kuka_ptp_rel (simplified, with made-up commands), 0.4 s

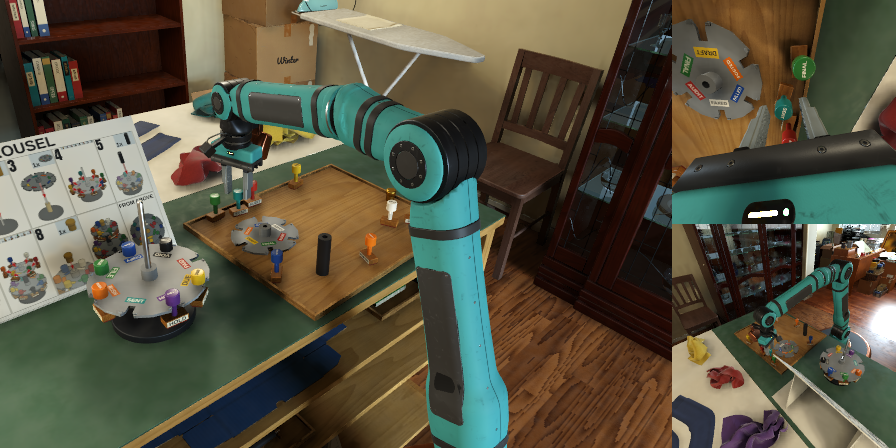R joints 0 15 88 0 76 66, 808 6 890, 0 0 -100, 91 42 0, 42. Camera -179 600 1523, 62 -58 -53, -65 -76 7

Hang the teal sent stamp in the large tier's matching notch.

GRIP(2.0)
